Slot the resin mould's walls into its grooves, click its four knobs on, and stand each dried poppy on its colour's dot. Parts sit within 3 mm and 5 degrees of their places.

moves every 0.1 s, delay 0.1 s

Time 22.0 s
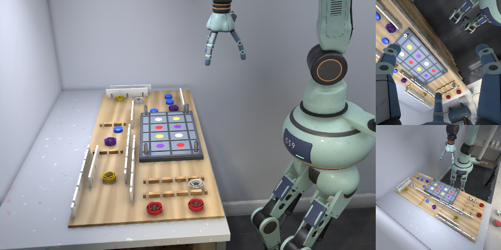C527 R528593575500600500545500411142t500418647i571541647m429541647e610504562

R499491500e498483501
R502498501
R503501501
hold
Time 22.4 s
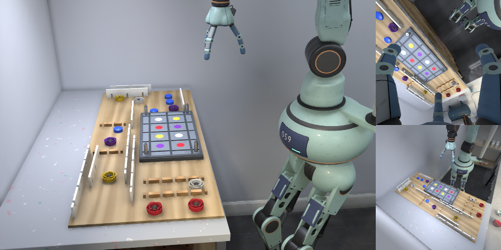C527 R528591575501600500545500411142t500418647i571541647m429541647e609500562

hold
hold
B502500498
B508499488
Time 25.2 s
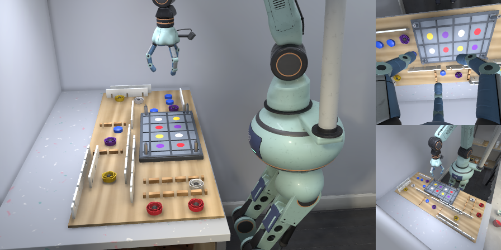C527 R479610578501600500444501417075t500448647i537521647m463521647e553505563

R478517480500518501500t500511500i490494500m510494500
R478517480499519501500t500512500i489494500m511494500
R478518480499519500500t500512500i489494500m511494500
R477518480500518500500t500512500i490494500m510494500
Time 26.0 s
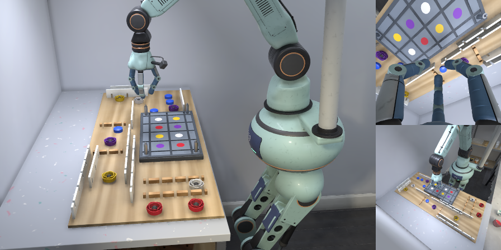C527 R459627560502600501409502459027t500476646i518510647m482510647e531516559

R477527480499519501500t500505498i494496497m506496497
R478531481500518501500t500517493i483490489m517490489
R481537483500515501500t500495504i511507506m489508506
R485540486500512501500t500501501i499500500m501500500
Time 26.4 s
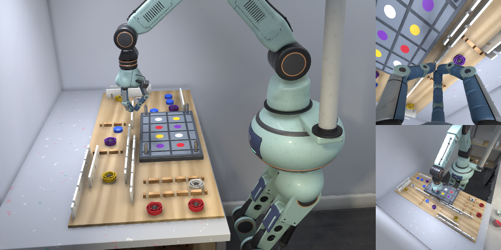C527 R450641552501600501401501484001t500488642i507502641m493502641e519526556

R492535493500507501500t500492505i511508506m489508506
R497526498
R500512500
Ri503502501m497502501
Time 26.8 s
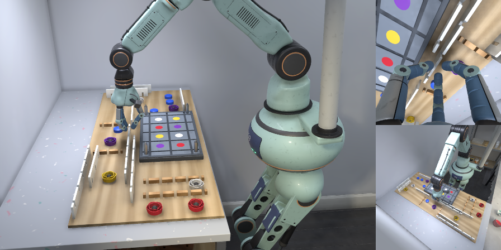C527 R448652550501600501400501491023t500480647i517509647m483509647e513532554

hold
R500500500
R500502500
R500509500499501500500
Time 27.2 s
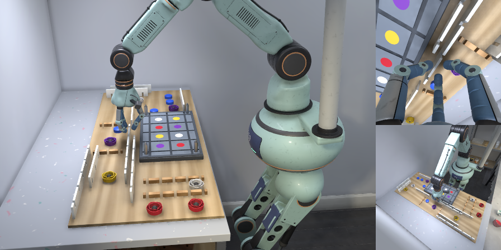C527 R448653550500600500400501491023t500480647i517510647m483510647e513532554

R499516500t500505500i496498500m504498500
R499518500
R500516500t500506500i495498500m505498500
R500509500t500505500i495497500m505497500
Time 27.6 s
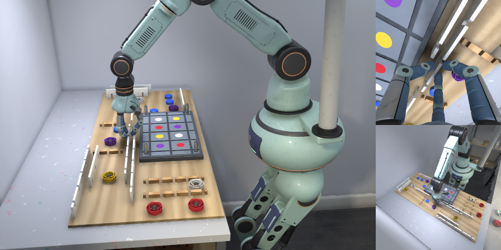C527 R448660550501600500400501491015t500485647i514508647m486508647e510536554

Rt500505500i495497500m505497500
Rt500501500i495497500m505497500
Ri500500499m505497499
Rm506496499
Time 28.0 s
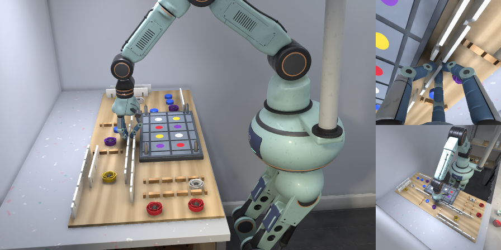C527 R448660550500600500400500491008t500486647i510506647m491506647e509536554

Rm506496499
R500499500t500519490i478487486m520487485
R500496500499500500500t500533476i462478465m535478462
R500493500498500500500t500542463i457474445m540474441
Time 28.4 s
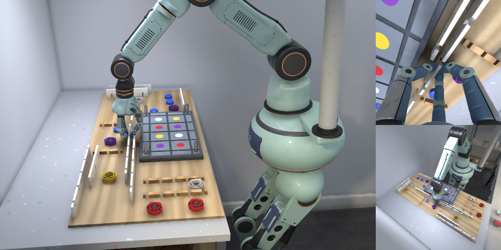C527 R448659550501600499400500491000t500489646i506505644m496504646e510536555

R500490500497501499500t500540464i459475447m540475443
R500486500496502499500t500539465i460475448m540475444
R500483501t500539466
R500488501498501500500
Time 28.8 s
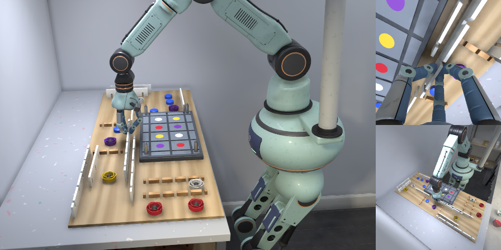C527 R448654550501600495400501493000t500490645i505505644m496505645e512533556

hold
hold
hold
R502488502
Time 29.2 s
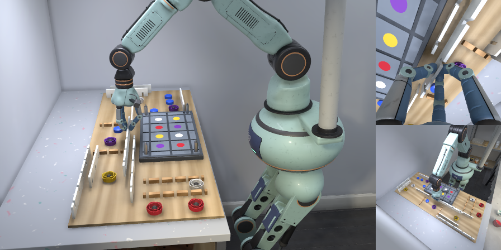C527 R448653550501600494400501493000t500490645i505505644m496505645e512532556

R506476506
R514472515
R523474525500500499500
R529482532500500498500
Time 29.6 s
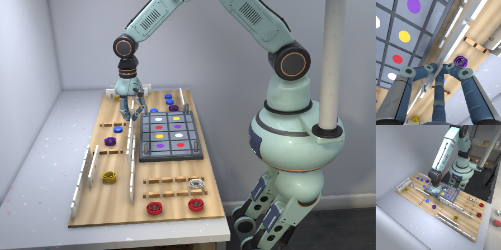C527 R453642556501600494400501493000t500490645i505505644m496505645e520524559

R532491534500499498500
R533497535500499498500
R533500536500500498500
R532506535500500498500
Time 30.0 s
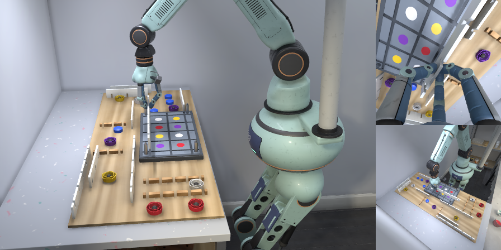C527 R468640572504600494400503493000t500490645i505505644m496505645e529517566

R530512533500500498500
R526521528
R519527521
R511527512
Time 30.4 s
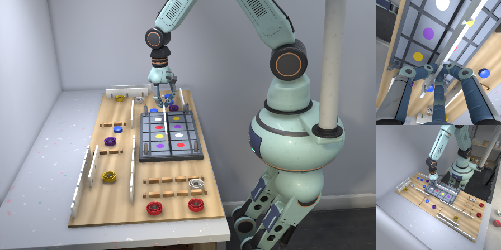C527 R479648584505600493400504493000t500490645i505505644m496505645e529518572

R504521504500500499500
R500512500
hold
hold
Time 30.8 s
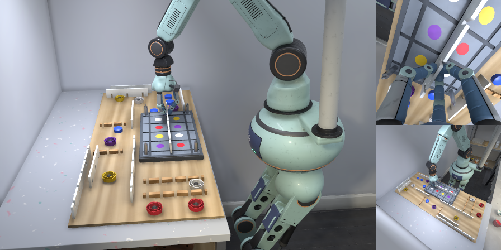C527 R480654585506600493400505493000t500490645i505505644m496505645e525521573

hold
R501501500500500499500
R501503500
R500504500499500499500
R500503500
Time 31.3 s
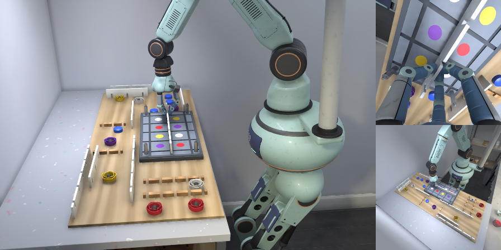C527 R480655585507600493400507493000t500490645i505505644m496505645e524522573

R499502501
R499502500
R499501500500500501500
R499501500500500502500
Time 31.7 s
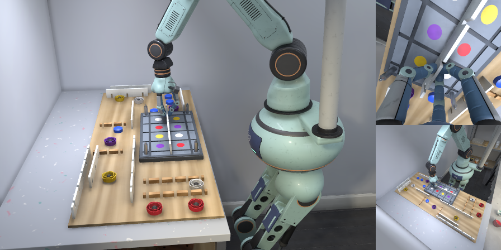C527 R480656585507599493400507493000t500490645i505505644m496505645e524522573

R501502500499500504500
R503502500499500506500
R503501500500500505500
R502501500500500503500
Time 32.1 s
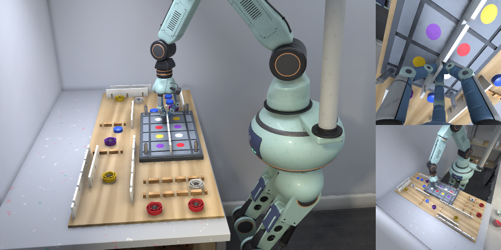C527 R480657585500600492400500493000t500490645i505505644m496505645e526521574

hold
hold
Rt500531477i466479464m534478461
Rt500512494i486491491m514491490
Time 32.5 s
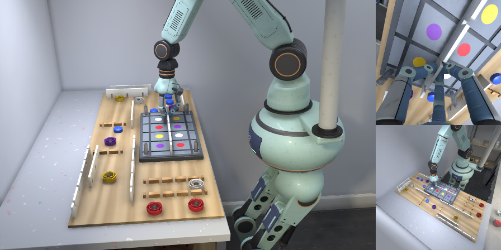C527 R480657585499600492400498493000t500490645i505505644m496505646e526521574

Rt500499500i501500500m499500500
Rt500497500i502501500m498501500
Rt500496500i504502500m497502500
Rt500492500i507503501m491504500
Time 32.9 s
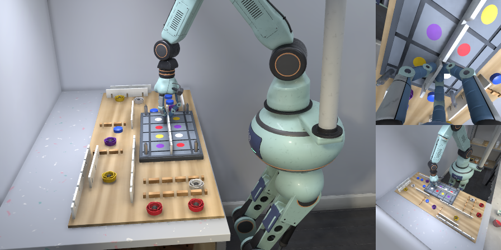C527 R481657585499600492400498493006t500487646i508507645m494507646e526521574

Rt500492500i507502501m491503500
Rt500497500i506502501m492502500
Ri504501501
hold
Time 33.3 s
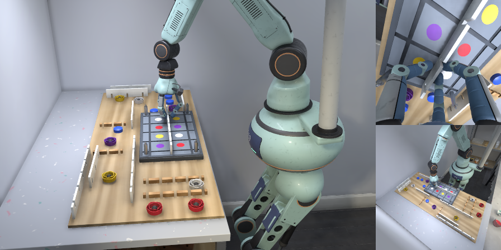C527 R480657585499600492400498493021t500480646i515509646m485510646e526521574

Rt500501501
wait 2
R500499500
R499497500t500499499i501501500m499500500
R499486499
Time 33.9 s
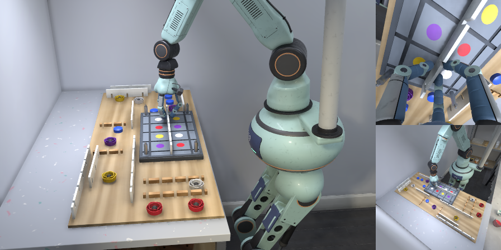C527 R480656585499600492400498493022t500481646i516510646m483510646e526521574

R498475494t500499500
R494474479
R489480463501500500500
R485488454502500499500
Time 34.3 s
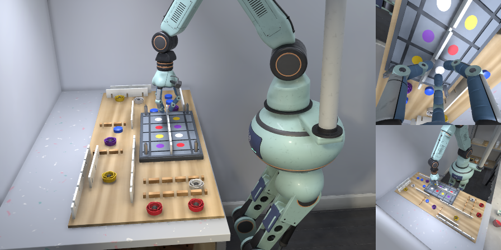C527 R477646574499600494400498493024t500480647i517510646m483510646e532516568

R484495451
R484498450501499500500
R485500451501499500500
R484500451501500500500
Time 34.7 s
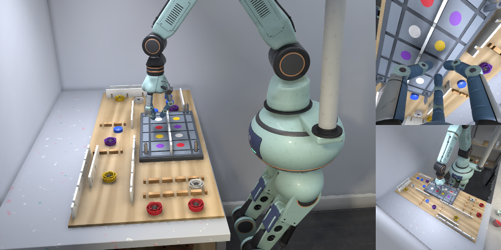C527 R470645552500600497400499492024t500480647i517510646m483510646e529517558

R484500451501500500500
R485500451
R484500452501499500500
R484501452
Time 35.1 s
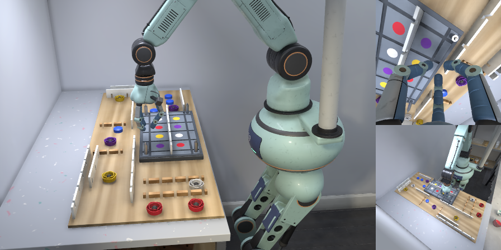C527 R463645531500600499400500491024t500480647i517510646m483510646e525521548

R485503451501500499500
R485507454
R487512459500500500500
R491515473
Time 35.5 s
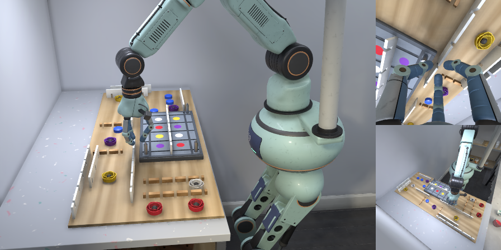C527 R457649512501600501400501491024t500480647i517510646m483510646e519529538

R496516486
R499510496500500501500
R500504499
hold
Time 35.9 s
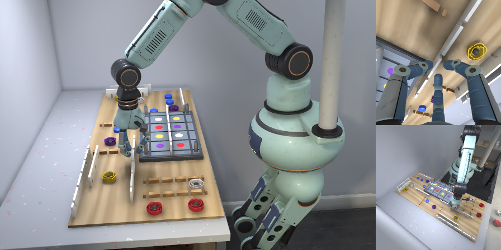C527 R456653510500600501400501491024t500480647i517510646m483510646e517532535

hold
R499508500
R499516500499499500500t500505500i496498500m504498500
R499519500
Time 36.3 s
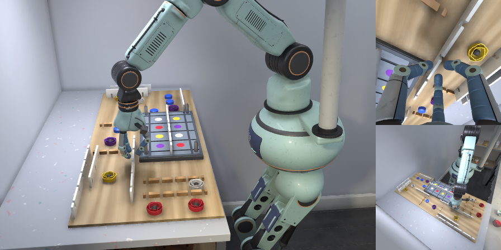C527 R456656510500600500400501490022t500481647i516510646m483510646e515534535

R500516500t500505500i496497500m504498500
R500509500t500505500i496497500m504498500
R500503500t500505500i496497500m504498500
Rt500505500i496497500m504498500
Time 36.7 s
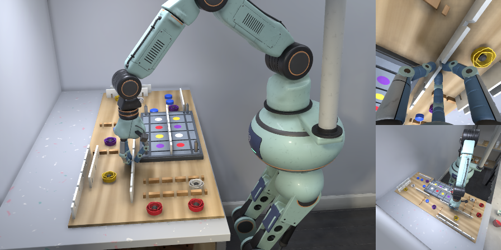C527 R456660510500600500400500490011t500487647i512507647m488507647e513537534

Rt500500499i495497500m502498500
Rt500499499m499499499
Ri494496499
R500498501t500501500i496497499m501499500
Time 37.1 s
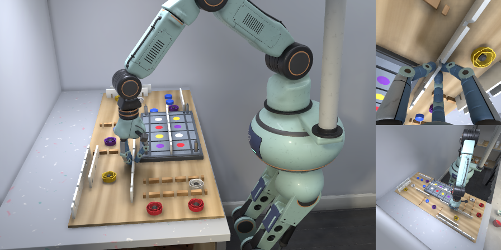C527 R456660510500600500400500490008t500486647i508505648m489506646e513537534

R500496501t500518490i479487484m521488486
R500493500t500533477i464478462m537479466
R500492500t500541464i460475443m542476446
R500495500t500540465m540476448
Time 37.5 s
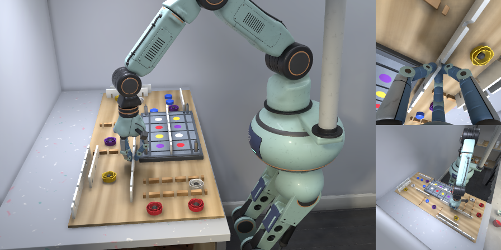C527 R456658510500600500400500490000t500489645i504504645m494504644e514535535

R500498500t500538466i461475445m540476449
Rt500538467
hold
R501498500
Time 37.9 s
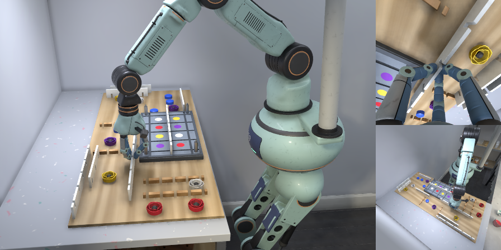C527 R456657510500600500400500490000t500490645i503505645m494505644e515535535

R502487501
R504474505
R511467516500500499500
R518468526
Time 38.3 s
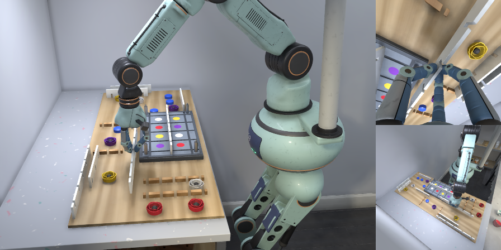C527 R458648513501600500400501490000t500490645i503505645m494505644e520528538

R524477534500500499500
R528487539500499498500
R530494542
R530498542
